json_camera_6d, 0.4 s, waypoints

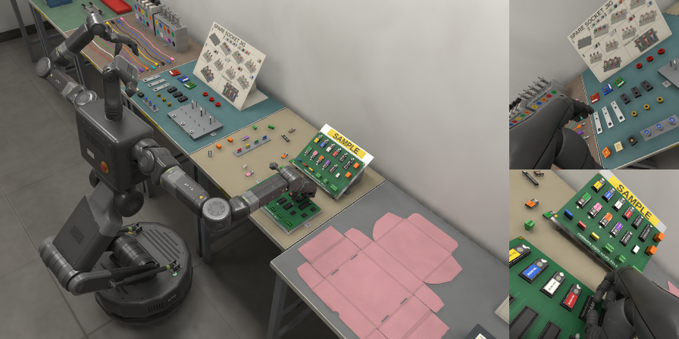R 184 115 1768, -5 71 70, 74 -45 50, 4, tips 18 33 106, 18 61 107, 6 43 74, -10 40 66, -21 39 60. L -605 -528 2063, -5 71 70, -70 48 -53, 96, tips 15 12 123, 21 -106 124, 4 -106 125, -13 -107 122, -28 -104 102. Base. Camera 1346, 5 -71 -70
{"right": {"position": [0.184, 0.115, 1.768], "rotation": [-0.670, -0.545, 0.504, 0.741, -0.447, 0.501], "gripper": 0.004, "thumb": [0.018, 0.033, 0.106], "index": [0.018, 0.061, 0.107], "middle": [0.006, 0.043, 0.074], "ring": [-0.010, 0.040, 0.066], "little": [-0.021, 0.039, 0.060]}, "left": {"position": [-0.605, -0.528, 2.063], "rotation": [0.712, 0.519, -0.473, -0.700, 0.479, -0.529], "gripper": 0.096, "thumb": [0.015, 0.012, 0.123], "index": [0.021, -0.106, 0.124], "middle": [0.004, -0.106, 0.125], "ring": [-0.013, -0.107, 0.122], "little": [-0.028, -0.104, 0.102]}, "base": [0.000, 0.000, 0.000]}

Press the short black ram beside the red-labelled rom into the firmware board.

{"right": {"position": [0.183, 0.120, 1.772], "rotation": [-0.670, -0.546, 0.504, 0.741, -0.447, 0.501], "gripper": 0.005, "thumb": [0.018, 0.033, 0.106], "index": [0.018, 0.061, 0.108], "middle": [0.006, 0.043, 0.074], "ring": [-0.010, 0.041, 0.066], "little": [-0.021, 0.039, 0.059]}, "left": {"position": [-0.604, -0.528, 2.063], "rotation": [0.712, 0.519, -0.473, -0.700, 0.478, -0.530], "gripper": 0.096, "thumb": [0.015, 0.012, 0.123], "index": [0.021, -0.106, 0.124], "middle": [0.004, -0.106, 0.125], "ring": [-0.013, -0.107, 0.122], "little": [-0.028, -0.104, 0.102]}, "base": [0.000, 0.000, 0.000]}
